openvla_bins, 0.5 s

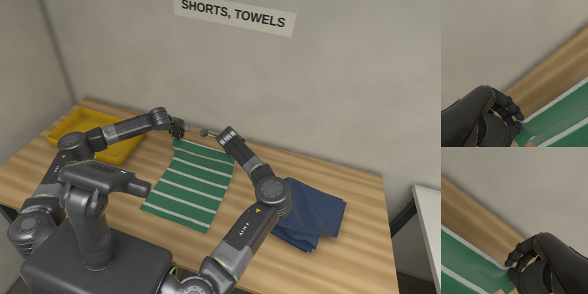R 38 26 1222, -5 67 74, 33 -68 65, 0, tips 16 48 121, 26 58 125, 4 59 125, -13 53 122, -27 55 109. L -189 -41 1268, -6 67 74, -33 68 -65, 0, tips 16 -47 121, 25 -59 125, 4 -57 125, -12 -51 122, -28 -54 109. Base. Camera 1010, 8 -72 -69

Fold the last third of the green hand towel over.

128 138 141 108 122 132 0 128 128 128 128 128 128 128 128 128 128 128 128 128 127 128 128 138 141 108 123 131 0 128 128 128 128 128 128 128 128 128 128 128 128 128 128 128 128 128 128
